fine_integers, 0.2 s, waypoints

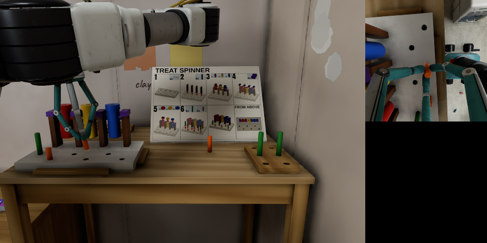R 302 -115 95, 1 -15 -99, -87 49 -8, 9, tips 0 -9 199, 11 7 199, -9 5 199. Camera -298 -440 287, 97 9 -24, 9 -100 -1
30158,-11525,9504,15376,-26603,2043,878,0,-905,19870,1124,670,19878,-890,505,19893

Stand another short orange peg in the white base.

29908,-10878,8208,15299,-26452,2351,14,0,36,19546,-268,-111,19318,493,-114,19391
